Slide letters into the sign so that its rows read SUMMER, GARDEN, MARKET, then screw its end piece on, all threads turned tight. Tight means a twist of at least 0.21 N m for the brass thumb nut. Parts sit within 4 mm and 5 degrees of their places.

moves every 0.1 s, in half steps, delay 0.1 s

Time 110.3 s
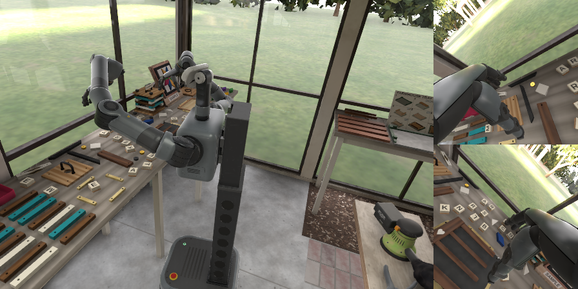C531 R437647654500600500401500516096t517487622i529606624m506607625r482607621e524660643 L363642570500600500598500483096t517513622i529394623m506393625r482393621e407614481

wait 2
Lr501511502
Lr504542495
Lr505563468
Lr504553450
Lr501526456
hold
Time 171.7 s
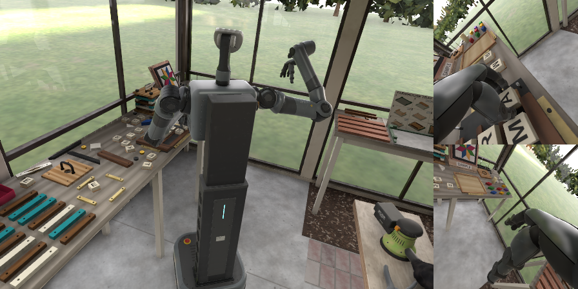C531 R612614647500600500476500597096t517487622i529606623m506607625r482607621e637628563 L456718667501600499462499407035t517480624i526429625m506429625r486458556e430680557

L481502452t500501500i500498500m500499500
L487500466t500501500i500498500m500498500
L492500482t500502500i500498500m500498500
Lt500504500i500497500m500496500
Lm500497500
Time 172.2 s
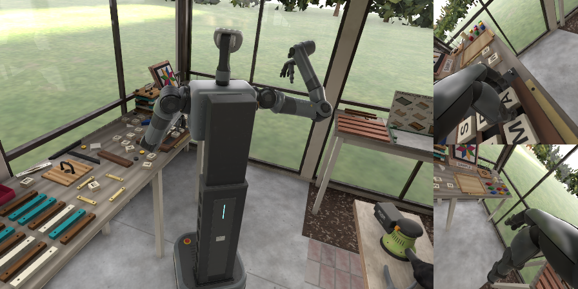C531 R612614647500600500476500597096t517487622i529606623m506607625r482607621e637628563 L453718658501600498462499407040t517483624i526426625m506426625r486458556e428682550

hold
Lt500501500
L500492500t500499500i500499500m500499500r500501502
L500478500r500501505
L500460500t500498500r500502506
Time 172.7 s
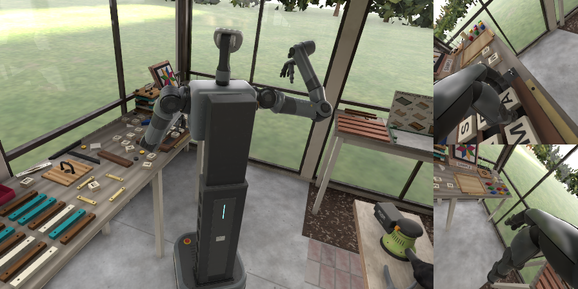C531 R612614647500600500476500597096t517487622i529606623m506607625r482607621e637628563 L453716658501600498462499407045t517485624i526423625m506423625r487458558e428681550

L500444500r500502506
L500442500r500501505
L500458500502500502500r500500504
L500478498504500502500
L502492498
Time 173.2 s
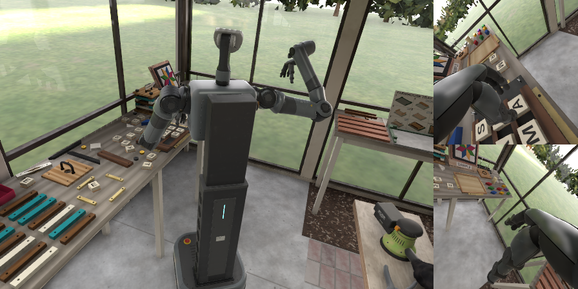C531 R612614647500600500476500597096t517487622i529606623m506607625r482607621e637628563 L453705658500600500462500407044t517484624i526423625m506423625r487460566e426680552

L500498500r500500501
hold
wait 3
B500500503
B500500509
B500500517
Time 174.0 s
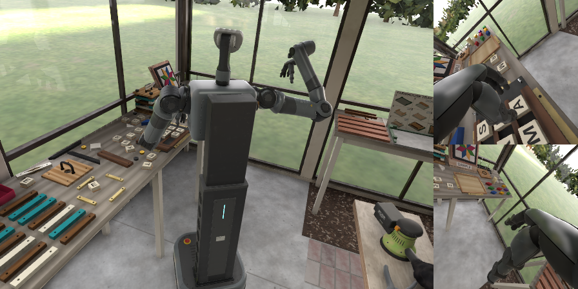C531 R612614647500600500476500597096t517487622i529606623m506607625r482607621e636628564 L452704658500600500463500407044t517484624i526423625m506423625r487460567e426680551

B500500525
B500500531
R496500500 B500500537
L498500498 B500500542
B500500547
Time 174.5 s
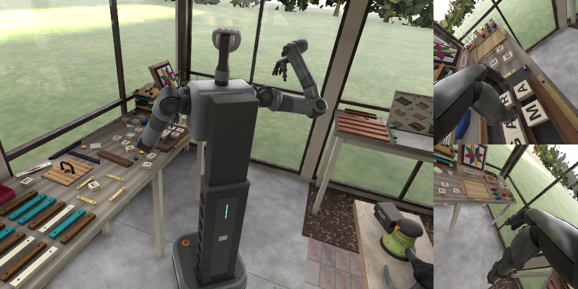C531 R599614657500600500465500594096t517487622i529606623m506607625r482607621e632628578 L439704650500600500473500404044t517484624i526423625m506423625r487460567e424680540

B501500553
R498498502 B501500559
L498500500 B501500564
B501500569
L498500498500498500500 B501500573
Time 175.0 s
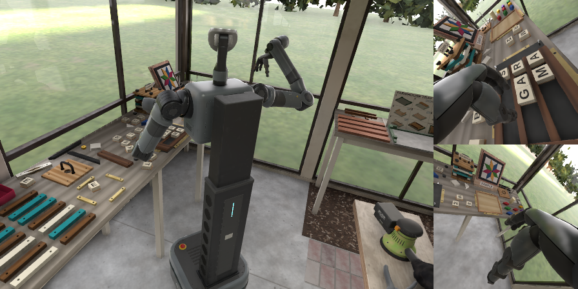C531 R574614671500600500448500586096t517487622i529606623m506607625r482607621e622628597 L418704634500600500491500400044t517484624i526423625m506423625r487460567e424680525

B501500577
B501500580
R498500498 B501500582
B501500584
B502500586
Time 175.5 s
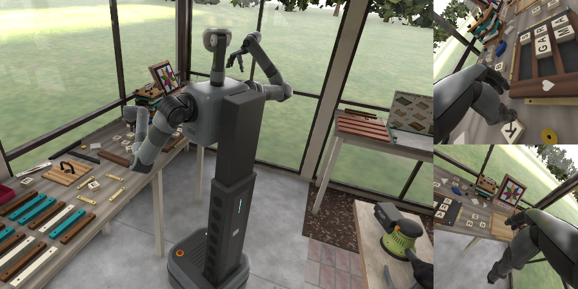C531 R527614682500600500424500565096t517487622i529606623m506607625r482607621e593628630 L391704598500600500524500403044t517484624i526423625m506423625r487460567e431680494

B502500587
B501500588
B501499588
B501499587
B502499585
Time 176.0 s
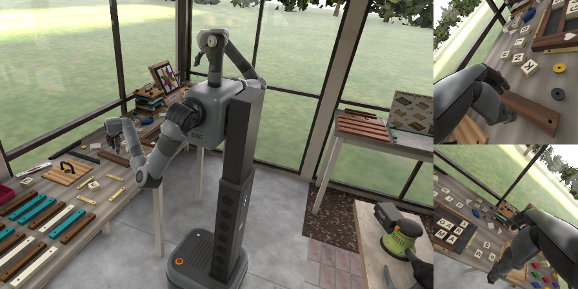C531 R479614678500600500408500538096t517487622i529606623m506607625r482607621e558628650 L376704556500600500553500415044t517484624i526423625m506423625r487460567e447680470

B502499583
B501499581
B501499579
B501499575
B502499570
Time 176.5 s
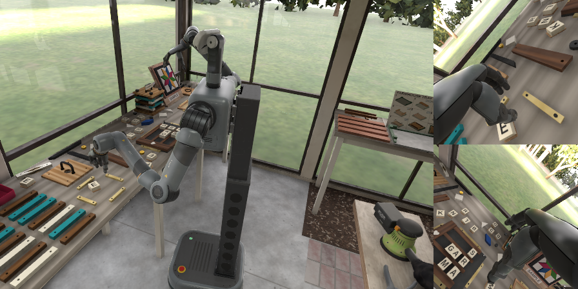C531 R436614661500600500400500509096t517487622i529606623m506607625r482607621e521628657 L375704514500600500576500435044t517484624i526423625m506423625r487460567e468680453

B501499566
R500500502 B501499561
B501499556
B502499550
B501499544
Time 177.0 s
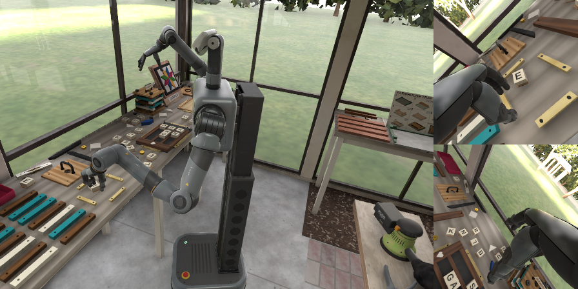C531 R411614642500600500401500488096t517487622i529606623m506607625r482607621e497628656 L381704485500600500588500452044t517484624i526423625m506423625r487460567e483680446

R502500502 L500500502 B501499539
B501499532
L500498502 B501499525
B500499519
B500499512
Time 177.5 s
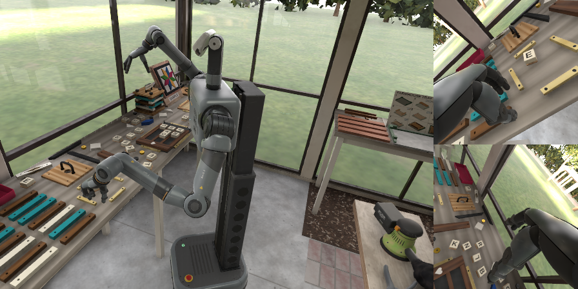C531 R396614626500600500404500474096t517487622i529606623m506607625r482607621e479628652 L389704466500600500594500465044t517484624i526423625m506423625r487460567e496680442

R502500502 L500500502500502500500
hold
hold
hold
hold
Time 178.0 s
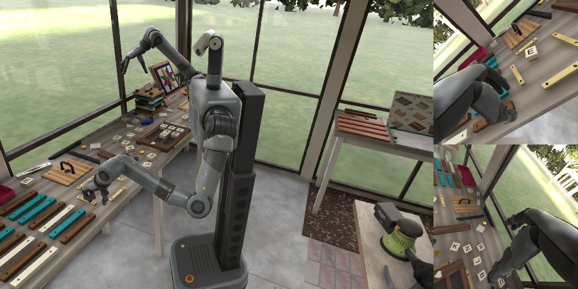C531 R395614624500600500404500472096t517487622i529606623m506607625r482607621e478628652 L390704465500600500594500466044t517484624i526423625m506423625r487460567e497680442

hold
B500500500
Rr500499500
Rr502482501
Rr504452490
Rr505438462
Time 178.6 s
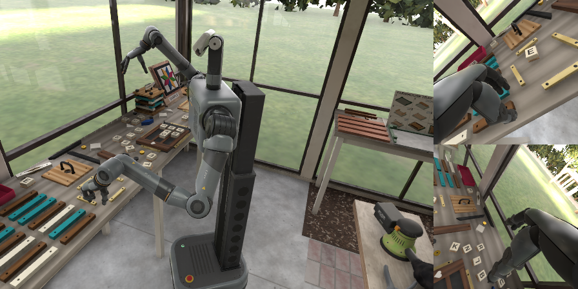C531 R395614624500600500404500472096t517487622i529606623m506607625r483596622e478628652 L390704465500600500594500466044t517484624i526423625m506423625r487460567e496680442

Rr503455450
Rr501481461
Rr500497479
Rr500500492
R500502502t500502501i500498501m500498500r500500495
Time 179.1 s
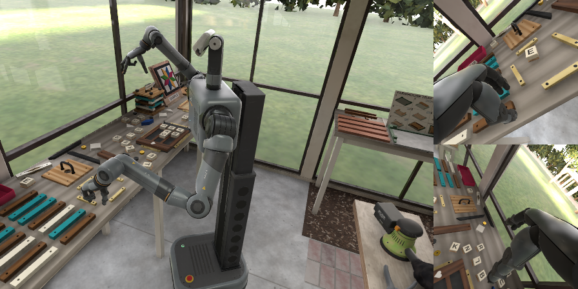C531 R395614624500600500404500472096t517487622i529606623m506607625r487541571e478628652 L390704465500600500594500466044t517484624i526423625m506423625r487460567e497680442

R498514510498510500500t500507502i499493501m500492500
R496528522498522500500t500511502i499489501m500488500
R493542534496530500500t500510501i499488500m500488500
R493548540496534500500t500512500i499489500m500488500
R493552544496536500500t500510500i499488500m500488500
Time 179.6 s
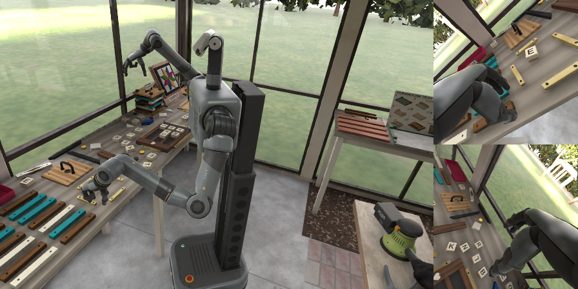C531 R394621630500600498401500489079t517498624i528593625m506594625r487541567e483633651 L390704465500600500594500466044t517484624i526423625m506423625r487460567e497680442

R493552542496536500500t500510500i499495500m500489500
R493552542494538500500t500505500i500495500m500495500
R491550542494538502500t500504500i500497500m500497500
R491552542496536502500t500503500
R493552542496536502500t500502500i500499500m500498500
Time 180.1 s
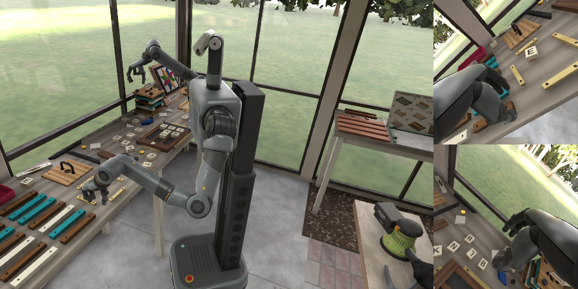C531 R392635641498600493403500524057t517509624i527583625m506583625r487541567e490638649 L390704465500600500594500466044t517484624i526423625m506423625r487460567e497680442

R493552542496538502500t500509499i500496500m500495499r500500498e524508495
R493552540496538502500t499500500i500499500m500499500r500499500
R493552540496536502500t500499500m500501500r500500501
R493550542496536504500t500497500r500500501
R493550542496538504500i500501500
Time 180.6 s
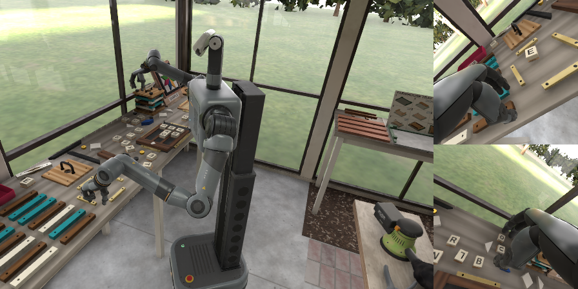C531 R390649652494599490416500555053t517512624i527581625m506581624r487540567e495641648 L390704465500600500594500466044t517484624i526423625m506423625r487460567e497680442

R493552542496538504500
R495552542498536504500
R495550540498536504500
R493550540496538506500e498512496
R493550540498538506500
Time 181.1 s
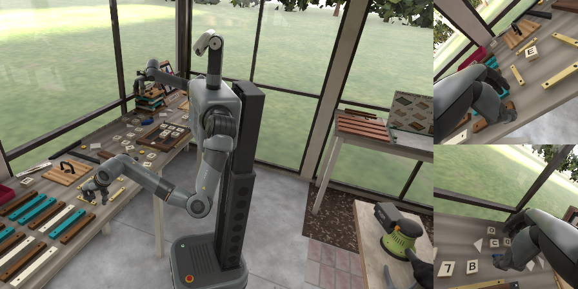C531 R388662663486599490440500580054t517512623i527582625m506582624r487540567e495645646 L390704465500600500594500466044t517484624i526423625m506423625r487460567e497680442

R493550542498536506500
R493550540498536506500
R493552540498538506500
R493550540500538506500
R493550540500536506500
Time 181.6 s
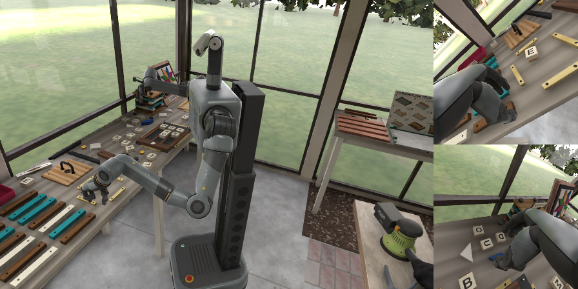C531 R386676674478597493472500596054t517512623i527582625m506582624r487540567e491651644 L390704465500600500594500466044t517484624i526423625m506423625r487460567e497680442

R493550540500536506500e476514493
R495550542500538506500
R493550542500538506500
R493552540500536506500
R493550540502536504500
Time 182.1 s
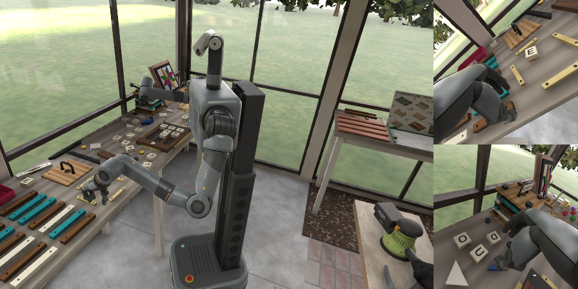C531 R384690685472596501506501600054t517512623i527582625m506582624r487540567e483656641 L390704465500600500594500466044t517484624i526423625m506423625r487460567e497680442

R493550540502538504500
R493548540502538506500
R493548540504538506500
R493548540504536506500e448508485
R493544536502532504500e450502487
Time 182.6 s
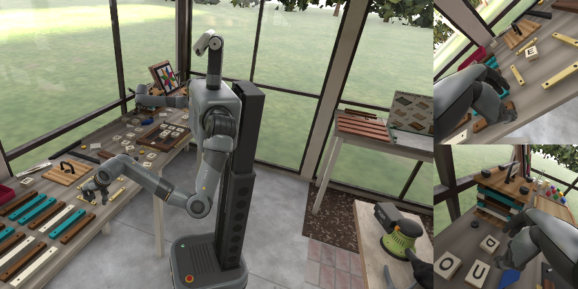C531 R382704696471595513540500592054t517512623i527582625m506582624r487540567e470660637 L390704465500600500594500466044t517484624i526423625m506423625r487460567e497680442

R495534532502528504500
R498520518502518502500
hold
hold
R502498500
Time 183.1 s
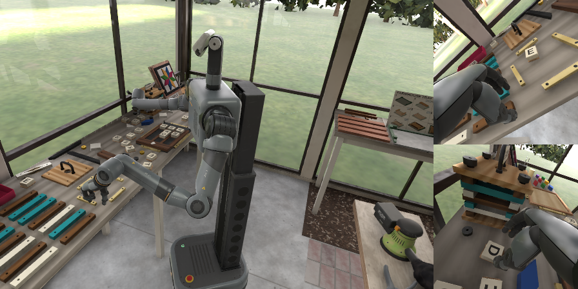C531 R381711701471594518554500584054t517512623i527582625m506582624r487540567e464660635 L390704465500600500594500466044t517484624i526423625m506423625r487460567e497680442

hold
hold
R492512500
R486524500500498500500
R484534502
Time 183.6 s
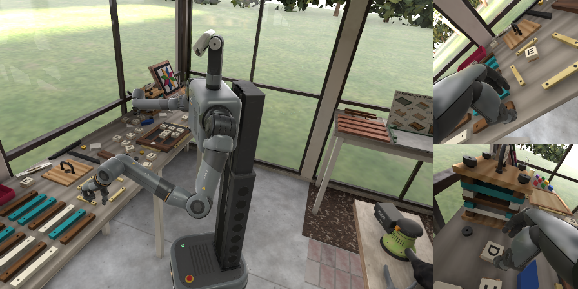C531 R380711701471594518554500584054t517512623i527582625m506582624r487540567e463660635 L390704465500600500594500466044t517484624i526423625m506423625r487460567e496680442

R484536504500498500500t500503500i500497500m500497500
R488534506t500505500i500495500m500495500
R492528506t500505500
Rt500505500i500495500m500495500
R498504500t500504500i500495500m500495500
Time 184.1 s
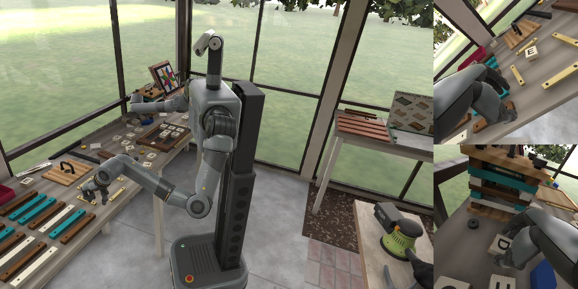C531 R377721702471594518553500585045t517516624i526577625m506577624r487540567e456661631 L390704465500600500594500466044t517484624i526423625m506423625r487460567e497680442

Rt500504500i500495500m500495500
Rt500504500i500495500m500495500
Rt500499500i500498500m500495500
R502500500t500504499i500498499m500499499
R502496500t501512498i500495499m500496499r500500498
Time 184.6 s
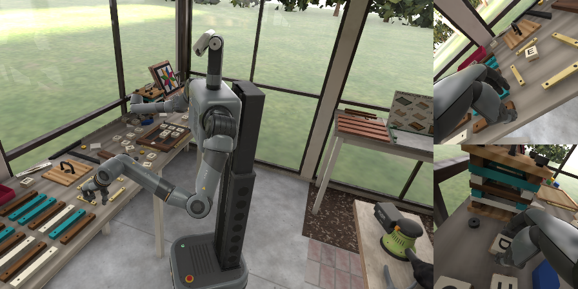C531 R376721702471594518553500585038t517517624i526572625m506571625r487540567e456661631 L390704465500600500594500466044t517484624i526423625m506423625r487460567e497680442

R500482500t501521496i499492499m500494498r500500497
R500460498500498502500i499491498m500492497
R502438496500492500500t502520496i499489498m500490497r500500497
R506426496500486500500m500489497r500500497
R508442494500474500500e551486529
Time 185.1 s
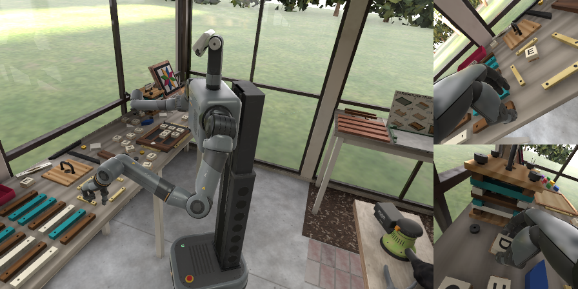C531 R377709702470594516548500588035t516520623i526572625m506572624r487540562e462660635 L390704465500600500594500466044t517484624i526423625m506423625r487460567e497680442

R510472490500466498500r500500497e559488525
R512492490500462498500
R510498492500462500500
R510502492500460500500r500501497
R512500490500460500500
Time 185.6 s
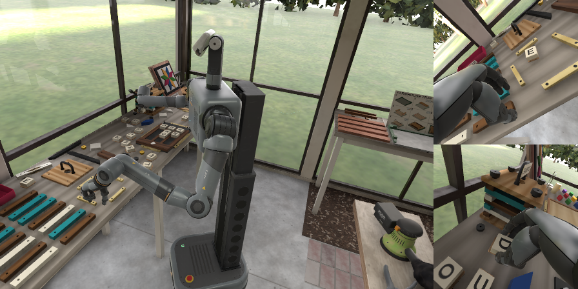C531 R379705700467594507520500598035t517520624i526571625m506571625r487540559e474658639 L390704465500600500594500466044t517484624i526423625m506423625r487460567e497680442

R514500490498462500500
R512502490498462500500
R512502492500462500500r500502499e542480513
R512500492500462500500e540476513
R512498492500462500500e534474513
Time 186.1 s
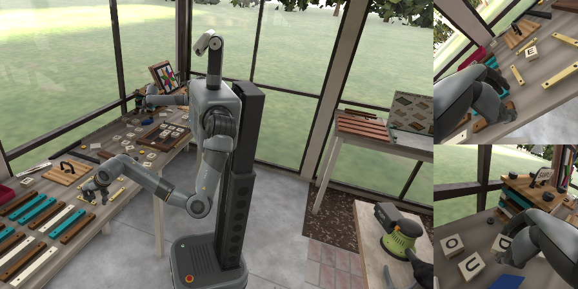C531 R383705697467594494481500598035t517520624i526571625m506571625r486543556e488653643 L390704465500600500594500466044t517484624i526423625m506423625r487460567e497680442

R512500492500462500500
R512500492500462500500
R514500492498462500500
R514500492498462500500
R512498492500462500500
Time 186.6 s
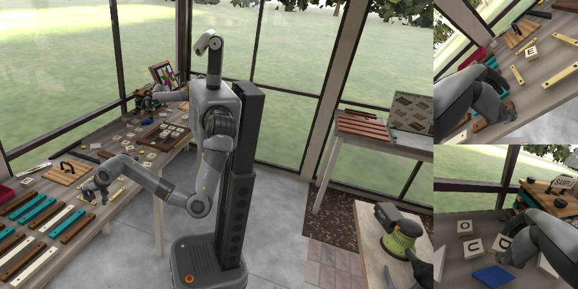C531 R386705695471594482447500585035t517520624i526571625m506571625r486543556e495645646 L390704465500600500594500466044t517484624i526423625m506423625r487460567e497680442

R512498492500462500500
R514500492500462500500
R516500494500462500500
R514498494500462498500
R514498492500462498500
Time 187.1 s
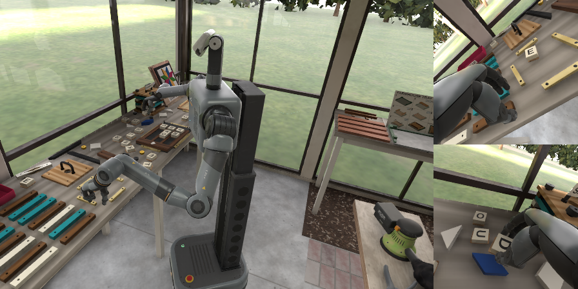C531 R390705692479594473421500561035t517520624i526571625m506571625r486543556e495635650 L390704465500600500594500466044t517484624i526423625m506423625r487460567e497680442

R514498490500460498500
R514498490500460500500
R514498490500460500500
R516500490500462500500
R516498490500462498500
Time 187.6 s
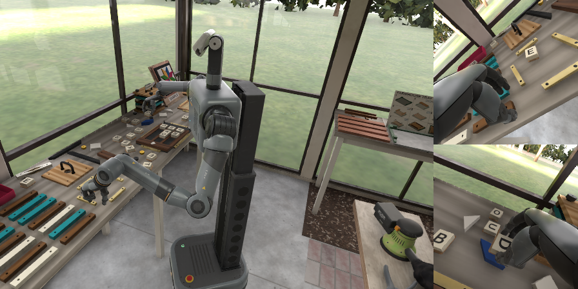C531 R394705690489594468404499529035t517520624i526571625m506571625r486543556e493639649 L390704465500600500594500466044t517484624i526423625m506423625r487460567e497680442

R518498490500460498500
R518496490500460500500
R520498490500462500500
R522496490500462498500
R526496491500462498500
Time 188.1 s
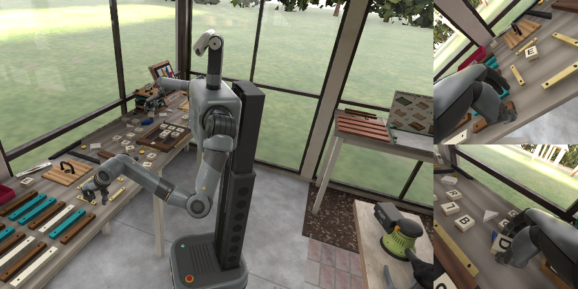C531 R400704687502594466400499494035t517520624i526571625m506571625r486543556e486641649 L390704465500600500594500466044t517484624i526423625m506423625r487460567e497680442

R530498491500462498500
R534500489500462498500
R536500489500462498500
R540500491500460500500
R544502491500460500500
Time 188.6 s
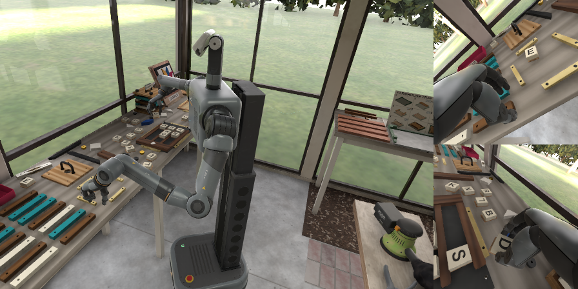C531 R410704684514594469409500459035t517520624i526571625m506571625r486543556e482640649 L390704465500600500594500466044t517484624i526423625m506423625r487460567e497680442

R548504491500462498500e494490504
R550506491500462498500e498490504
R554506491498462498500
R558506491498462498500
R562508491500462498500
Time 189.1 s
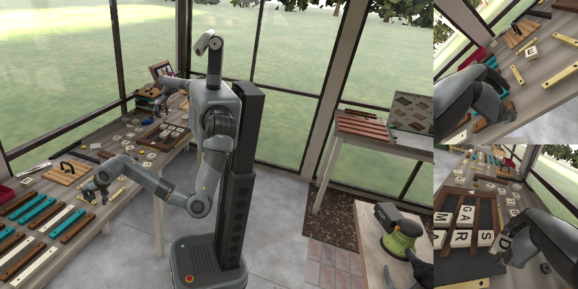C531 R424706682524594476429500430035t517520624i526571625m506571625r486543556e482639649 L390704465500600500594500466044t517484624i526423625m506423625r487460567e497680442

R564508491500462498500
R566508491500460498500
R566510491500462500500
R560510493498466500500
R550508495498472498500
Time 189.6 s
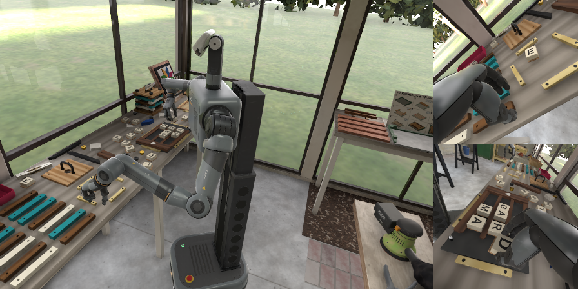C531 R441708680530594486457500410035t517520624i526571625m506571625r486543556e490638649 L390704465500600500594500466044t517484624i526423625m506423625r487460567e497680442

R528504497500484498500
R510502498
hold
hold
R498512498498500500500
R498524496496498502500
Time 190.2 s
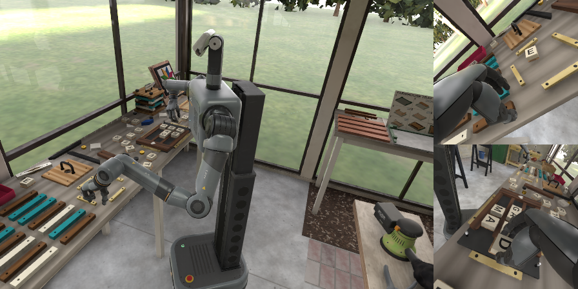C531 R445709680532594488464500407035t517520624i526571625m506571625r486543556e491638649 L390704465500600500594500466044t517484624i526423625m506423625r487460567e497680442

R498530496
R498532498498498500500
R500528498
R500522498
R496512492e500500500
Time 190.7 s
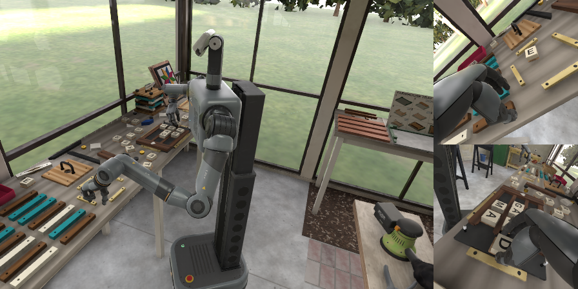C531 R444717678532594486465497406035t517520624i526571625m506571625r486543556e487643648 L390704465500600500594500466044t517484624i526423625m506423625r487460567e497680442

R494504482e512496502
R491502472e518498500
R487502464t502516497i499492498m500493498
R483502452t501505499i500497499m500498499
R479502442t500499500i500501500m500501500
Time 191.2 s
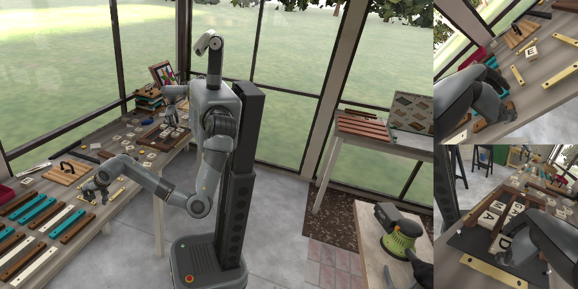C531 R442718672532594486465498406035t517520624i526571625m506571624r486543556e491642648 L390704465500600500594500466044t517484624i526423625m506423625r487460567e497680442

R481502446i500502500m500502500
R485502458t500499500i500503500m500503500
R493500476t500499500i500503500m500503500
Rt500497500i500503500m500504500
hold
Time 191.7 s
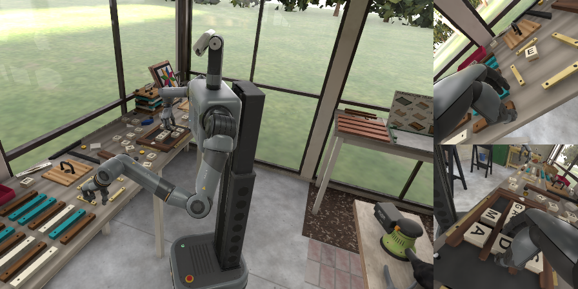C531 R438718662532594486465498406041t517517624i526575625m506574624r486543556e495643647 L390704465500600500594500466044t517484624i526423625m506423625r487460567e497680442

Rt500499500i500502500
R500500500
hold
R500488500
R500470500t500499500
R492452502500506502500i500502500m500502500r500498504
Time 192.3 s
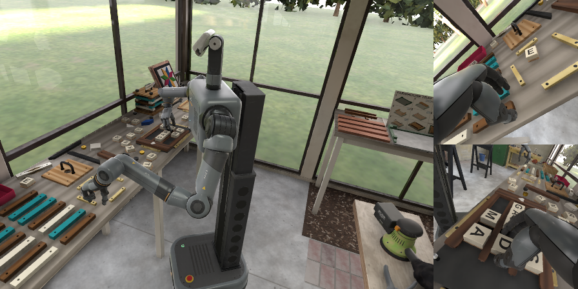C531 R438716662531594486465498406045t517515624i526577625m506577624r486543556e496642647 L390704465500600500594500466044t517484624i526423625m506423625r487460567e497680442

R478442508500516504500r500499505
R464450513502526504500r500499505e502482506
R452472517502532506500r500499506e494492504
R448492521504536506500
R446498521506538506500r500499504
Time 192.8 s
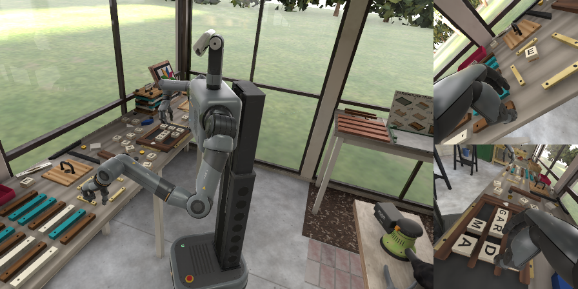C531 R430705665524595482447497415047t517515624i526579625m506578624r487541563e496639648 L390704465500600500594500466044t517484624i526423625m506423625r487460567e497680442

R448498519506538506500
R450500519506538508500
R450500519508536508500r500500501
R448500517508536506500
R446500517508538506500
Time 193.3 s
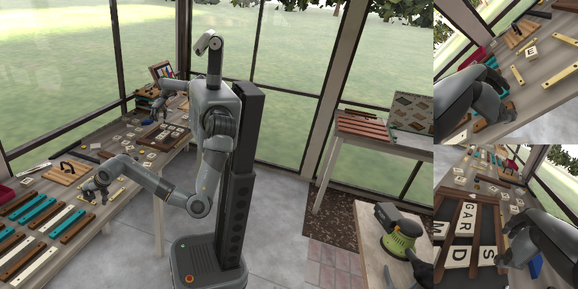C531 R417705670514597481423498436047t517515624i526579625m506579624r487541566e495641648 L390704465500600500594500466044t517484624i526423625m506423625r487460567e497680442

R448500519508538506500e502498500
R448498519510536504500
R448500517510536504500
R448502515510536504500
R448504517510536504500
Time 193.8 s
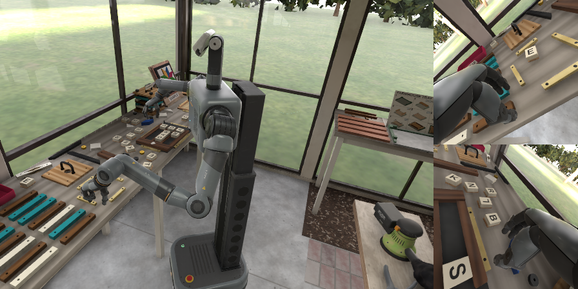C531 R400705676504599485405499469047t517515624i526579625m506579624r487541567e494641648 L390704465500600500594500466044t517484624i526423625m506423625r487460567e497680442

R448504517510536502500
R448506517510538500500
R446506517510538500500
R446506517510536502500
R446508519510536500500
